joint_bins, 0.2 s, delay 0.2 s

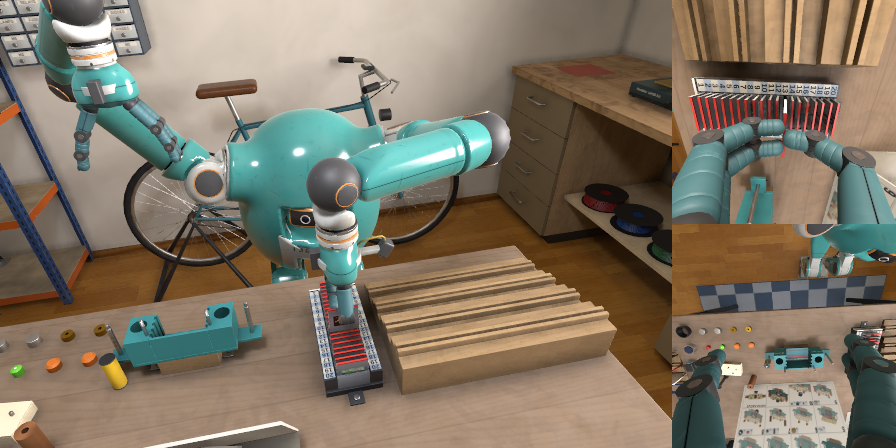R joints 45 143 22 93 -32 115 123, 311 -310 324, 0 0 -100, 0 100 0, 126, tips 0 -75 146, 12 74 147, -12 74 147. L joints 140 42 -85 82 -66 92 69, 517 -2 98, 0 0 -100, 100 -1 0, 0, tips 0 8 129, 12 -7 130, -12 -7 130. Torso joints 352. Base. Camera 1010 -64 598, -83 11 -55, 17 98 -6

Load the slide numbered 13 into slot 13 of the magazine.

128 128 128 128 128 128 128 255 128 128 128 128 128 128 128 128 128 128 128 128 128 128 128 128 0 128 128 128 128 128 128 128 128 128 128 128 128 128
